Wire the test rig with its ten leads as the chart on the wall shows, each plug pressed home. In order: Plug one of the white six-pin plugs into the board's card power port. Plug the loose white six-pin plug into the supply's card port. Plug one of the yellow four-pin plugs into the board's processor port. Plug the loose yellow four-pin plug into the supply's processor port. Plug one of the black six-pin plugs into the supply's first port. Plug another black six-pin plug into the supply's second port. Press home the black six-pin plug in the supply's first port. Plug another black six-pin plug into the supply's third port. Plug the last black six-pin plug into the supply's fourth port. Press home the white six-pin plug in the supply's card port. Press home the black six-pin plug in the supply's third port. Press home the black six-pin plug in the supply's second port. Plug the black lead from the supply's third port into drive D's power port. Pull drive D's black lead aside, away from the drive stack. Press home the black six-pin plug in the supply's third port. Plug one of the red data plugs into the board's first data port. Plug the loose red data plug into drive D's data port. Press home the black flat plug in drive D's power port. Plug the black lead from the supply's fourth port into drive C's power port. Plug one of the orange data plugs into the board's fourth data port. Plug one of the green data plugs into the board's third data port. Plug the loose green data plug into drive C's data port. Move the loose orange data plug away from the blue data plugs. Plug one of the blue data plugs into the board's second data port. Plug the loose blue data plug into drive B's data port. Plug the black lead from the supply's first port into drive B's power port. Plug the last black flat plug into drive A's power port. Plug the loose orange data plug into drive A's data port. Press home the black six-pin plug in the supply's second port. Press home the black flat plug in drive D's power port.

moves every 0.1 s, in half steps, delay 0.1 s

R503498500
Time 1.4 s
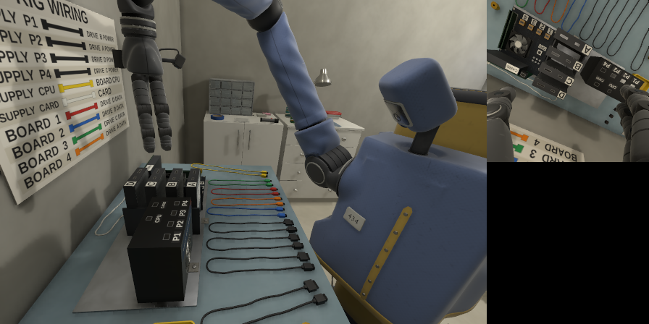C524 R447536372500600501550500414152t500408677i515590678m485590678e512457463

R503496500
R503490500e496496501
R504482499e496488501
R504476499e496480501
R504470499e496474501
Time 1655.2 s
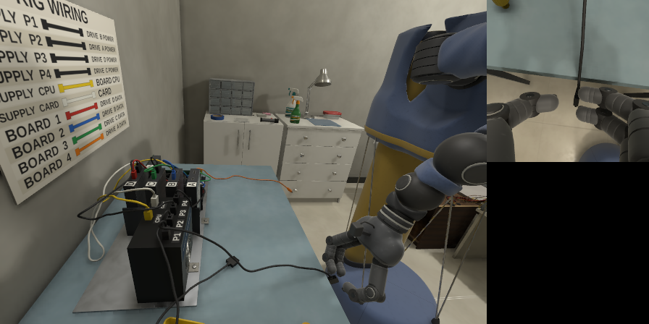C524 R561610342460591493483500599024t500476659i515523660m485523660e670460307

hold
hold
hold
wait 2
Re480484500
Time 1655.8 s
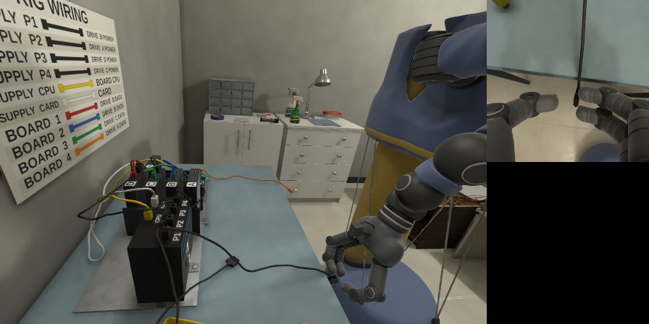C524 R561610342460591493483500599024t500476659i515523660m485523660e670460307

Re460468502
Re456464504
R501498501499500501500e462468504
R503498506500500511500e514504500
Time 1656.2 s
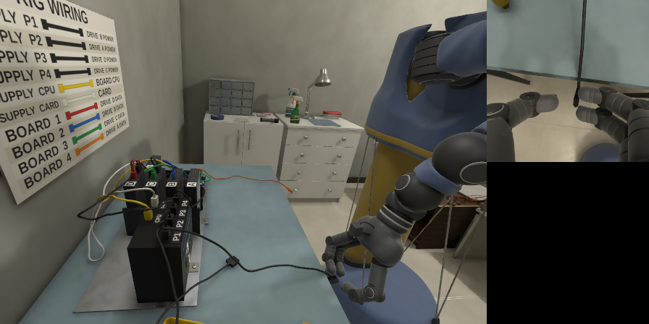C524 R561610342460591493483500599024t500476659i515523660m485523660e664454308

R503498509501500527500
R503498511501502538500e640600503
R503498511501502541500
R500502511500502540500
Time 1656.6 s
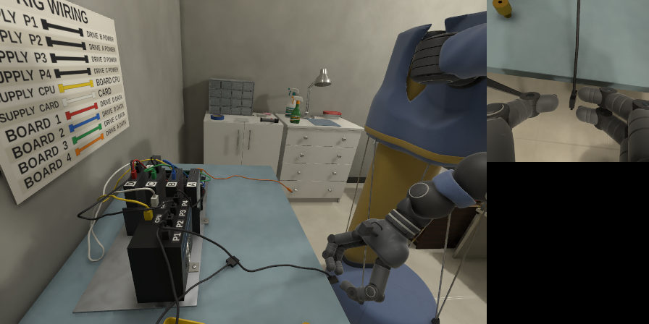C524 R560610344443582494484496599024t500476659i515523660m485523660e678462308

R498504510501502541500
R497506508501502538500
R496508507500502534500e568588526
R493510504500500525500e522558512
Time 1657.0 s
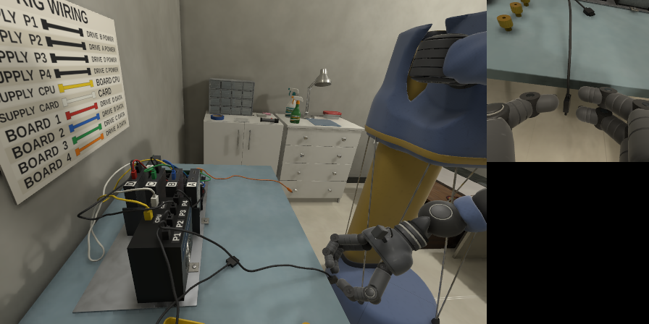C524 R559611346424564495487492599024t500476659i515523660m485523660e704486314

R490510501498500518500e504542504
R493506501500500511500e499526501
hold
hold
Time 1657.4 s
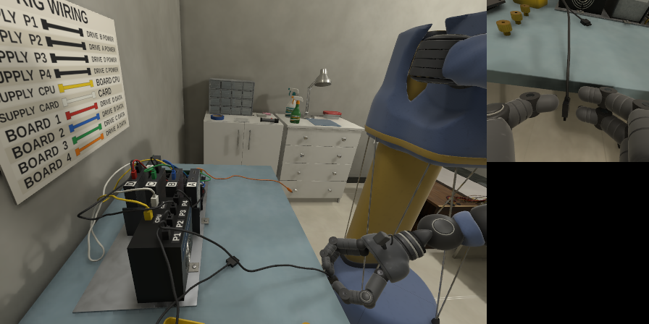C524 R557613346417556495488490599024t500476659i515523660m485523660e706494315

hold
hold
Rt500505500i500495500m500495500
hold
Ri500495500m500495500
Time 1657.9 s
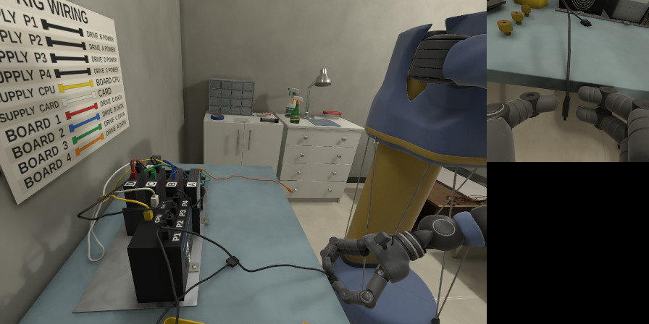C524 R557613346417555495488490599022t500477659i515522660m485522660e707495315

Rt500503500i500495500m500495500
Rt500503500i500495500m500495500
Rt500504499i500495500m500495500
Rt500504499i500495500m500495500
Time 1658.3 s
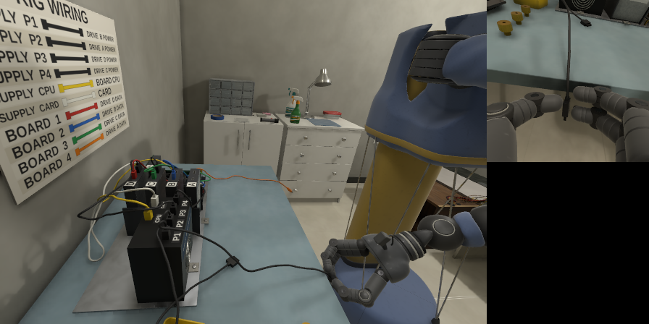C524 R557613346417555495488490599011t500482659i515515660m485515660e707495315

Rt500504500i500495500m500495500
Rt500499500i500495500m500495500
Ri500494500m500500499
Ri500494499m500501499
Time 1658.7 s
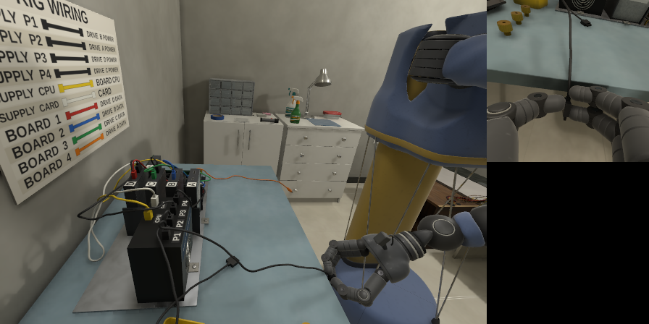C524 R557613346417555495488490599003t500485659i515510661m485511661e707495315

Ri500494499
Rt500503499i500499498m500497499
Rt500505498i500498498m500494498
Rt500507497i500497497m500493497
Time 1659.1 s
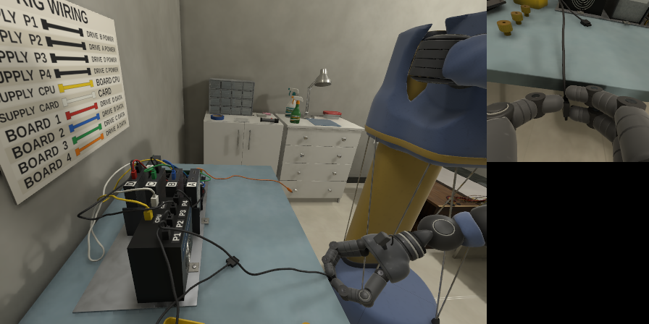C524 R557613346417555495488490599003t500483659i515506661m485512660e706495315

hold
hold
Ri500496497
hold
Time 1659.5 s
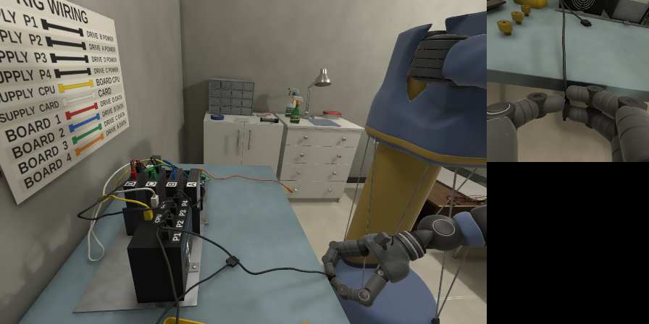C524 R557613346417555495488490599001t500485658i515507660m485510660e706495315

hold
hold
hold
hold
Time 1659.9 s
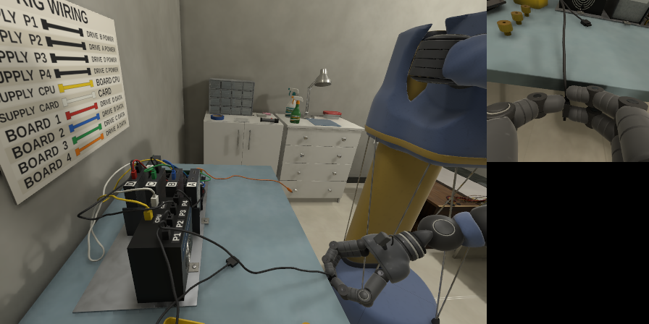C524 R557613346417555495488490599001t500485658i515507660m485510660e706495315

hold
hold
hold
hold
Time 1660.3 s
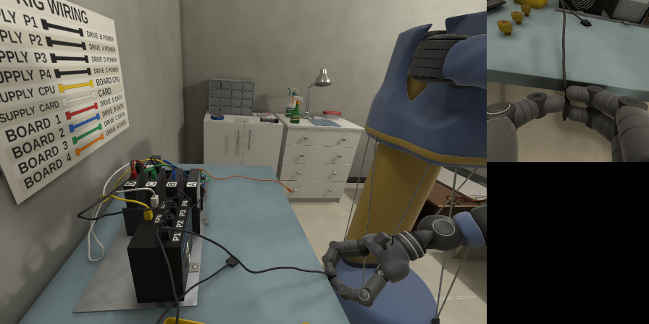C524 R557613346417555495488490599000t500485658i515507660m485510660e706495315

hold
hold
hold
hold
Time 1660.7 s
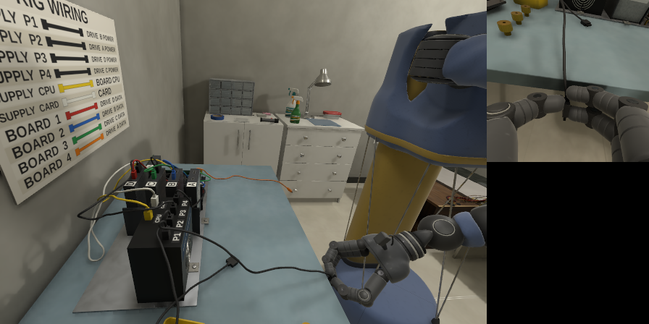C524 R557613346417555495488490599001t500485658i515507660m485510660e706495315

hold
hold
hold
hold
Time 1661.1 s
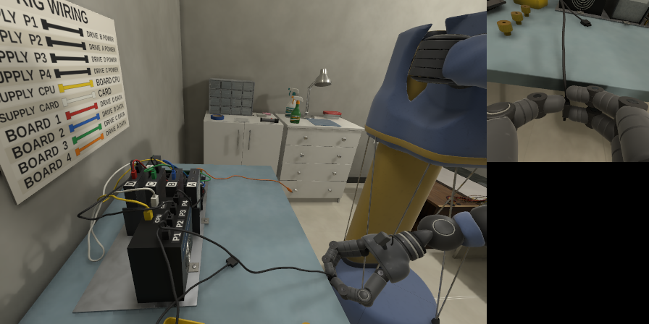C524 R557613346417555495488490599001t500485658i515507660m485510660e706495315

hold
hold
hold
hold
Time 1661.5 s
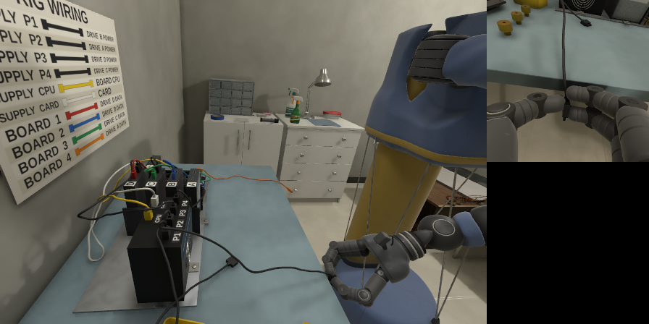C524 R557613346417555495488490599001t500485658i515507660m485510660e707495315

hold
hold
hold
hold
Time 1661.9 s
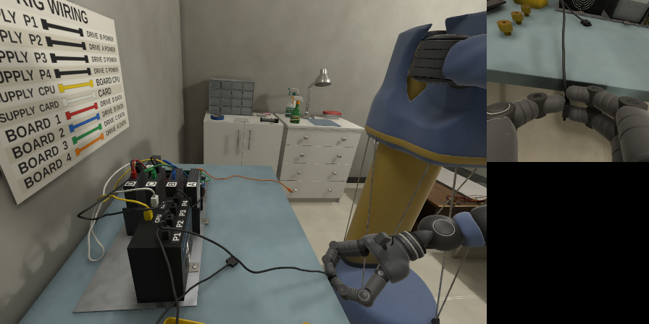C524 R557613346417555495488490599001t500485658i515507660m485510660e707495315

hold
hold
hold
hold
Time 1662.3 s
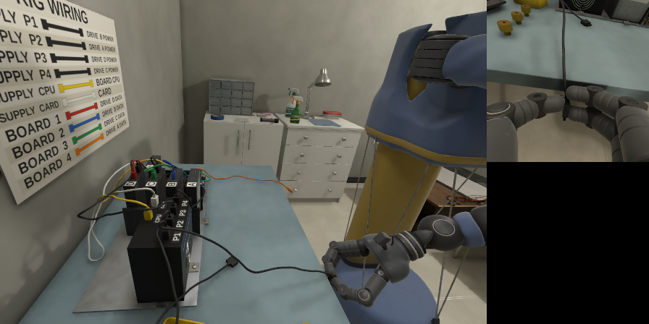C524 R557613346417555495488490599001t500485658i515507660m485510660e707495315

hold
hold
hold
hold
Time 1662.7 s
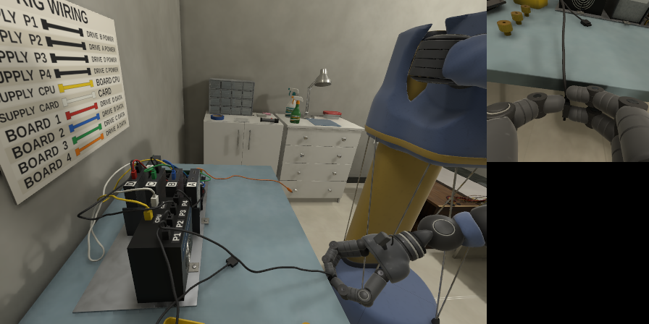C524 R557613346417555495488490599001t500485658i515507660m485510660e706495315

hold
hold
hold
hold
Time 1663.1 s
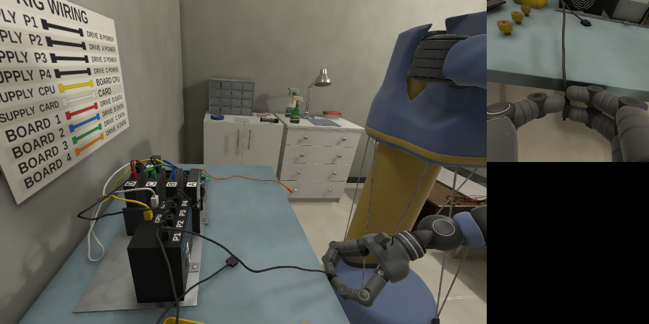C524 R557613346417555495488490599001t500485658i515507660m485510660e706495315

hold
hold
hold
hold
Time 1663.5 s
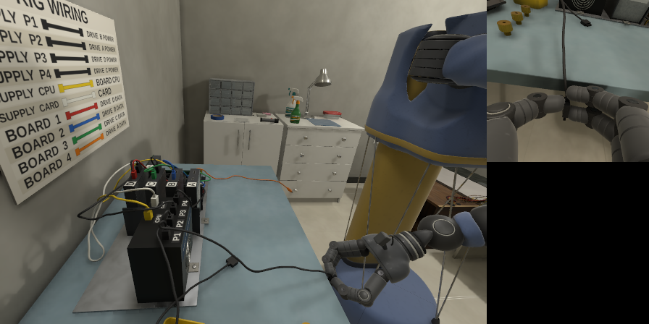C524 R557613346417555495488490599001t500485658i515507660m485510660e707495315

hold
hold
hold
hold
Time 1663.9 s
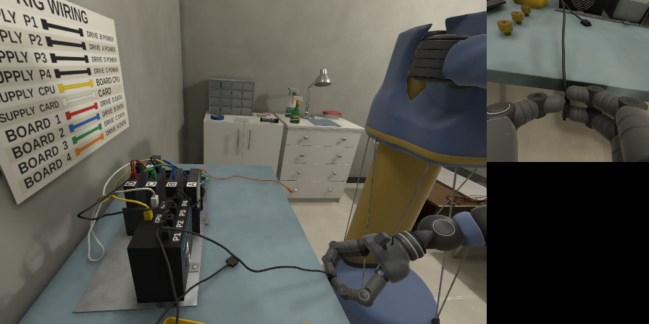C524 R557613346417555495488490599001t500485658i515507660m485510660e707495315

hold
hold
hold
hold
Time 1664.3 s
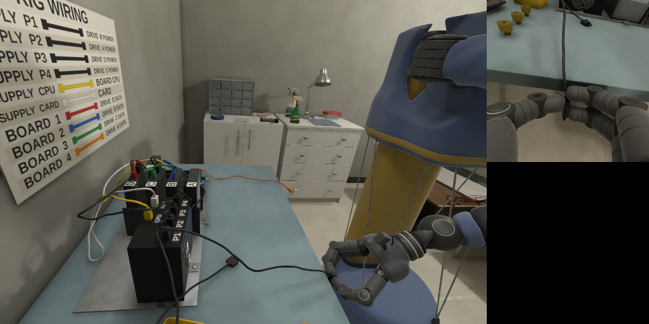C524 R557613346417555495488490599001t500485658i515507660m485510660e706495315

hold
hold
hold
hold
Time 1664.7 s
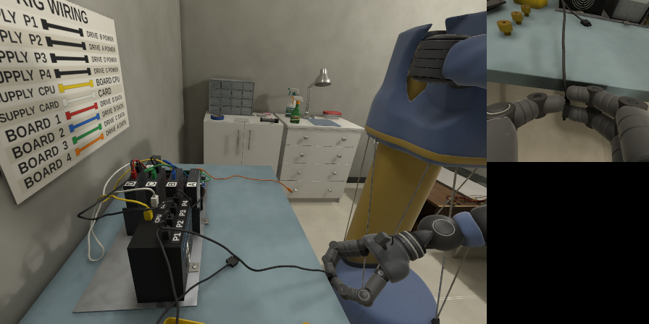C524 R557613346417555495488490599000t500485658i515507660m485510660e706495315

hold
hold
hold
R504496501507512496500
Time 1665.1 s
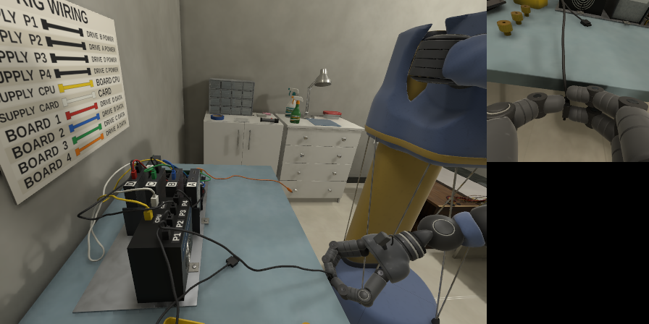C524 R557613346417555495488490599000t500485658i515507660m485510660e706495315

R507494502517522492500
R507492499521526488500
R507494502523526486500e444426480
R507492502523524486500
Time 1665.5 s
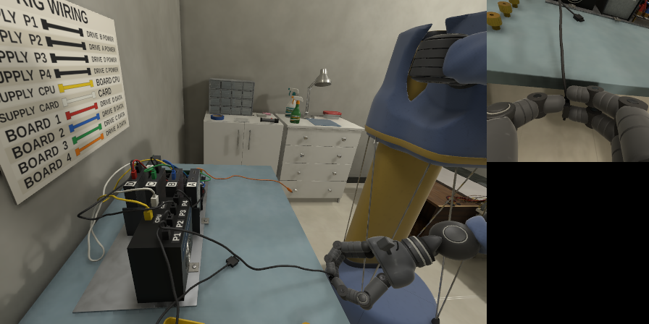C524 R558612346420559511500481598000t500485658i515507660m485510660e702485313

R506492500523524486500
R506490500524524488500
R506490500526524486500
R503492500526522486500
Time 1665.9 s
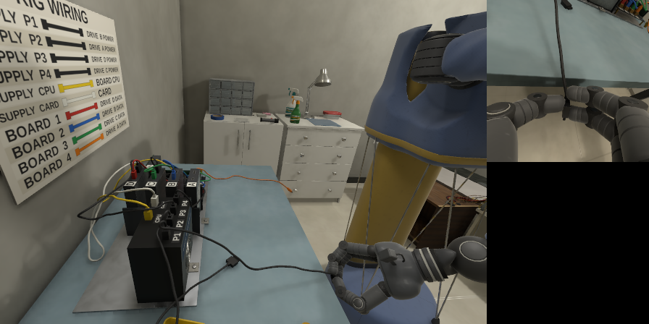C524 R559611347430562535514464592000t500485658i515507660m485510660e692473310

R501492499526522486500e455504488
R501492501527522488500e470522490
R503492500528520489500e468530490
R500492500527520493500e469546491
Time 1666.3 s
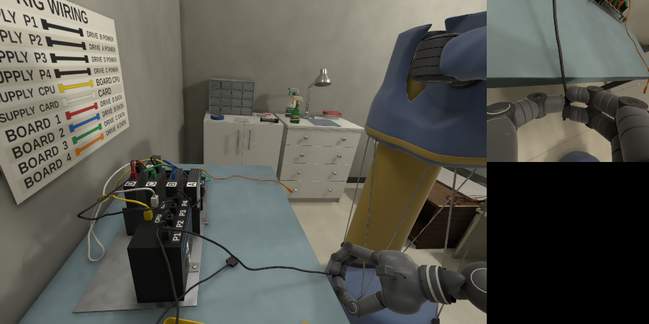C524 R560610347443559557523445580000t500485658i515507660m485510660e684473308

R499496501528520498500e476560490
R501496501530520502500
R500498500530520505500
R501500501528518506500
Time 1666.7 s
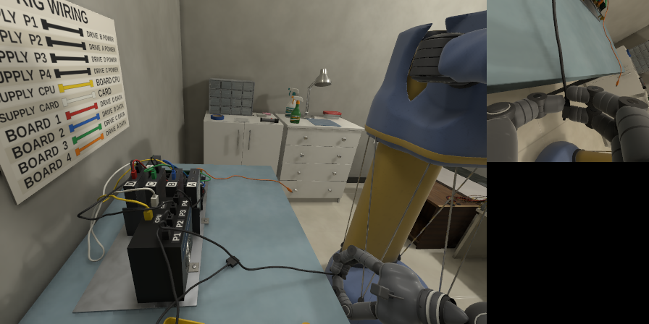C524 R560609347454546576532429563000t500485658i515507659m485510660e679482306

R500498500527518507500
R501498501518512504500
hold
hold
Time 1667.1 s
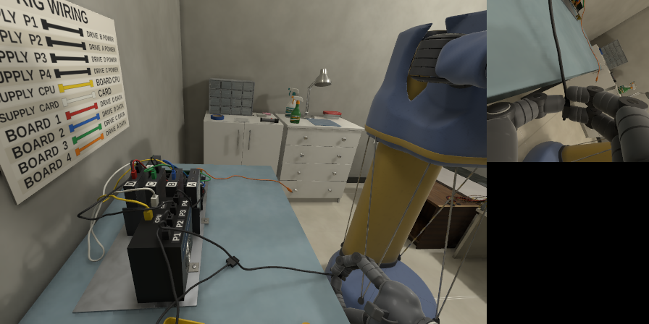C524 R560609347463530588541421544000t500485658i515507659m485510660e671492305

hold
hold
hold
R500500503
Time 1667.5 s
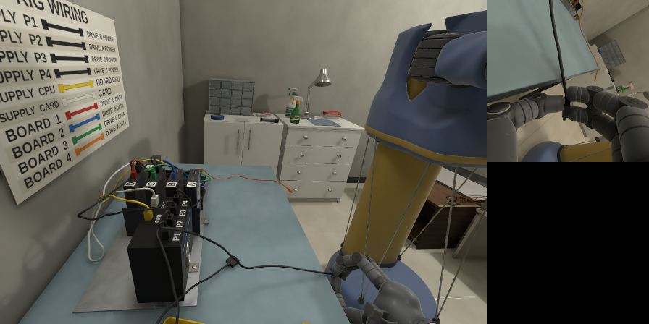C524 R560609347463529588542420544000t500485658i515507659m485510660e671492305

hold
hold
hold
Rt500504497i500498499m500497498
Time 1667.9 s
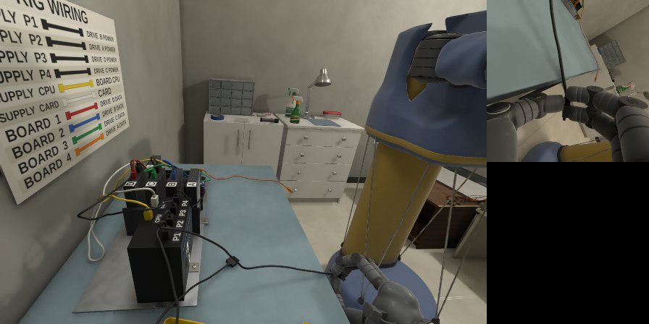C524 R560609347463529588542420544000t500485658i515506659m485510660e671493305

Rt500496500i500508501m500505500
Rt500489500i500518501m500514500
Rt500486502i500520501m500514500
Rm500513500
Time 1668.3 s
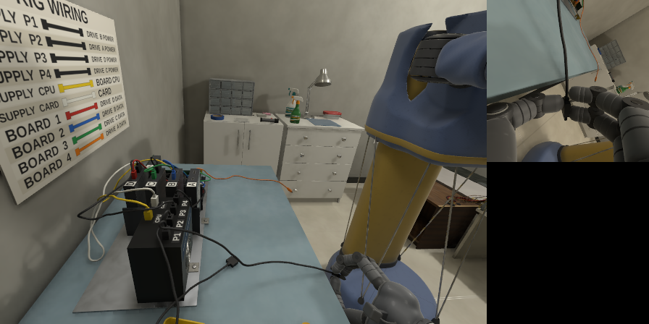C524 R560609347463529588542420544011t500481658i515514659m485515660e671493305

Rt500495500
Ri500502500
Rt500500499
hold
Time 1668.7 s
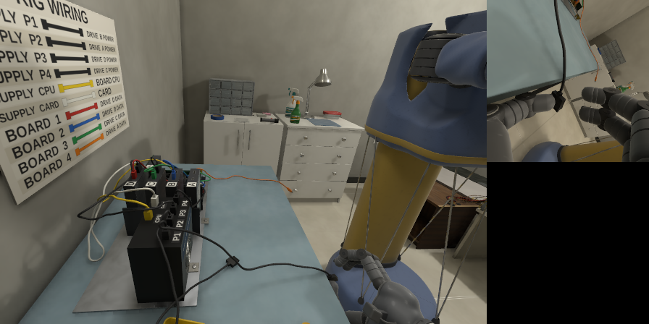C524 R560609347463529588542420544034t500471659i515528660m485527660e671493305

hold
R503496500
R504498496
R506498492
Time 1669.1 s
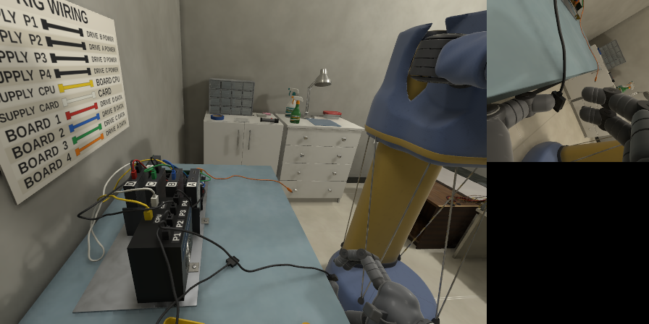C524 R560609347463529588542420544034t500471659i515528660m485528660e671493305

R507498490
R509498486
R509498486
R507496487
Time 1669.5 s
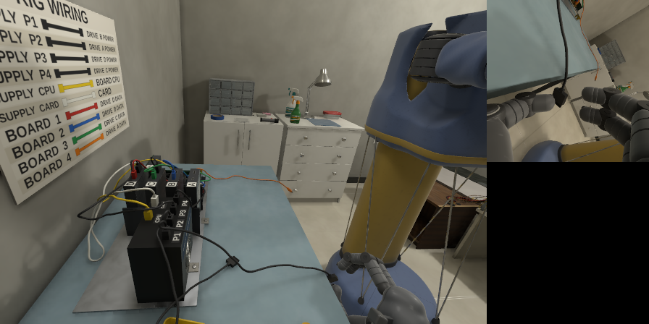C524 R561610345463529588542420544034t500471659i515528660m485528660e671493305

R506496492
R503496494
hold
R501496501
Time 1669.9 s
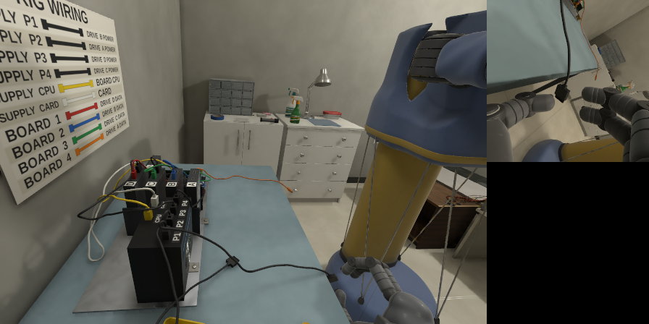C524 R562610342463529588542420544034t500471659i515528660m485528660e671492305

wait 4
R501496501
hold
hold
R513492493499498501500t500501500i500499500
R523490489497496503500t500503499i500498499m500498499
R521490493489488506500t500501500i500499500m500499500
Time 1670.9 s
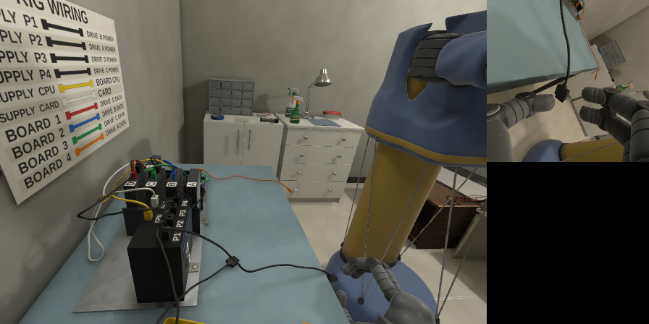C524 R563609341462529588542421544034t500471659i515527660m485528660e672492305

R511492506480478511500t500502499i500498499m500498499
R507492510476474512500t500504498i500497499m500497499
R506492511474472511500t500505498i500496499m500496499
R503494511474472511500t500501501i500498501m500498501
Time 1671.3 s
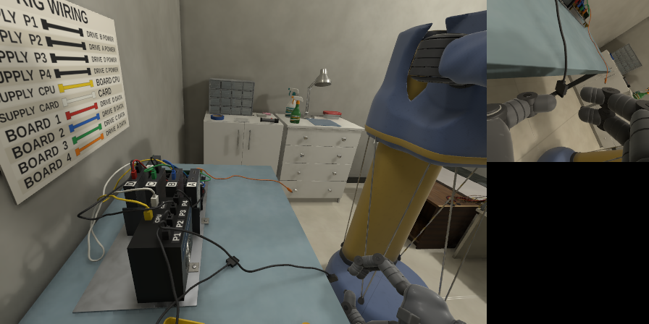C524 R566608341449537578540430559029t500474658i515525659m485525659e687489308

R504494513473472510500t500499501i500500501m500500501e575494525
R504494513474472508500t500499502m500500501
R503494511473470507500e549484519
R501494513472470505500e520464509
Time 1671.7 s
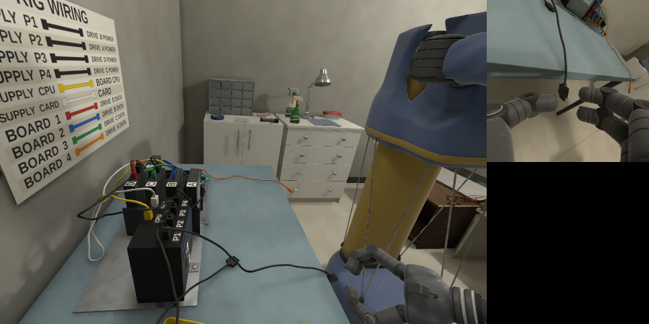C524 R565608343432546558530445578026t500475658i515524660m485524660e704487314

R500496514473472504500e501460501
R498498516473472504500e500470500
R497498514472472502500e492480497
R494500514472472500500e499502499
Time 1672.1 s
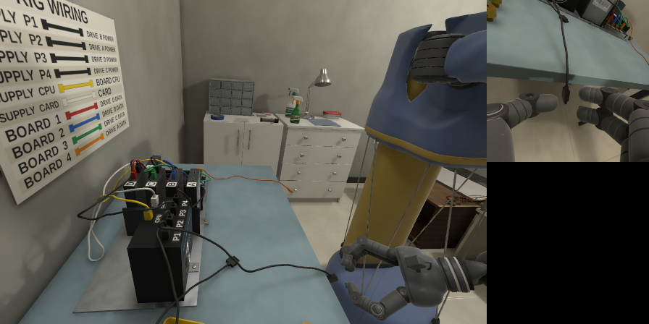C524 R564607344421553532513463592026t500475659i515524660m485523660e706478315

R491502514473472498500e504528501
R489504514473472498500e503544500
R489504514475474497500
R491500508484482498500
